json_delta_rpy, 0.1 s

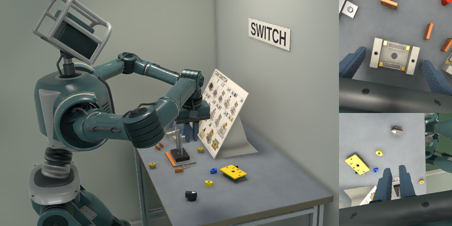R 381 -237 1023, 0 17 -98, -100 0 0, 14. L 459 261 847, -33 -9 -94, -27 96 0, 102. Base. Camera 29 -1456 1586, 21 91 -35, 97 -25 -7

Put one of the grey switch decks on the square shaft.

{"left": {"position": {"x": 0.5, "y": 0.8, "z": -5.1}}}
